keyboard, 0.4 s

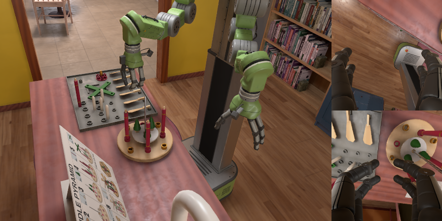R -109 646 1014, -2 100 -2, 56 -1 -83, 26, tips 18 -21 146, 18 21 147, -18 21 146, -18 -21 146. L 275 642 725, 0 100 -1, -76 0 64, 126, tips 18 74 147, 18 -74 147, -18 -74 147, -18 74 147. Base. Camera 879, 3 61 79, 100 -4 0

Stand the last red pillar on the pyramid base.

R> a93 r2 w47 e14 l1 x1
